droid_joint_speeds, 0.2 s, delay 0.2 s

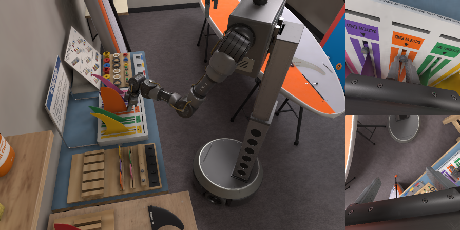R joints 139 18 -89 135 -63 43 -142, 304 -96 507, 0 0 -100, 0 100 0, 110. L joints 21 12 -7 81 -3 -85 44, 599 358 43, 28 21 -94, -60 80 0, 16. Torso joints 925. Base. Camera -126 1166 1105, 32 -60 -73, -89 -46 -1

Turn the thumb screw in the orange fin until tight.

[-0.01, 0.00, -0.01, -0.01, -0.01, 0.00, -0.02, 0.00, 0.18, -0.02, 0.07, -0.31, -0.04, 0.12, -0.07, 0.86, 0.000, 0.000, 0.000, 0.00]
